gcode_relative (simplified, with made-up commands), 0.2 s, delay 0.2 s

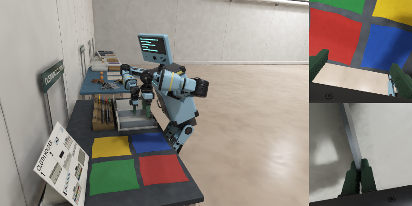R 314 -74 66, 1 0 -100, -1 100 0, 5. L 329 500 311, 0 0 -100, 0 -100 0, 110. Base. Camera 547 1519 743, -24 -91 -34, -97 24 4

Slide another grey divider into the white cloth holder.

T1 G91 G1 X0.0 Y-0.1 Z-4.8 A0.0 B0.0 C0.0 S0.4
